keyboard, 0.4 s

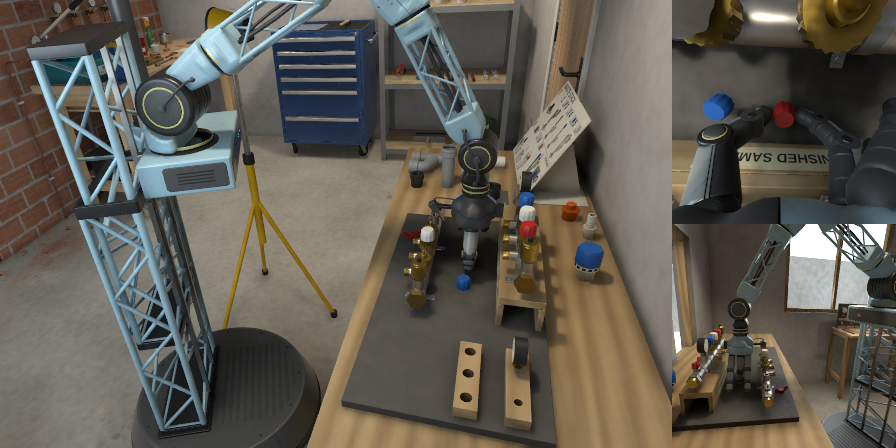R 281 690 980, 0 100 1, 29 -1 96, 29, tips 0 -27 176, 30 124 157, 0 25 178, -30 125 157. Base. Camera 733, -3 51 86, 100 7 0

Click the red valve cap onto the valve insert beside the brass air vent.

> r7 e1 x20 thumb 0 33 -16 index 0 -11 9 middle 0 -50 -29 ring 0 -11 9
